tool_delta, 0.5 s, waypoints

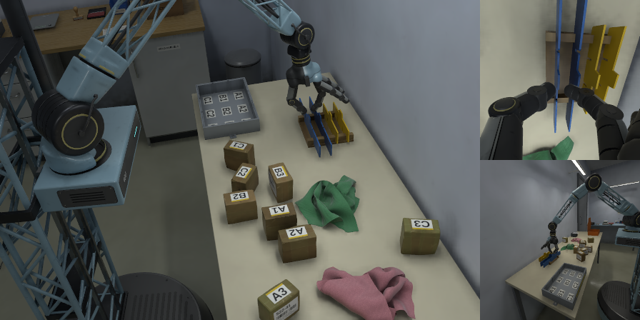R 156 908 1435, 13 99 1, 99 -13 11, 12, tips 0 -19 176, 30 124 157, 0 17 178, -30 124 157. Camera 1019, -5 61 79, 100 9 0

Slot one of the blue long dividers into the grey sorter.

R501496534499501499501t500500500i500500500m500501500r500500500
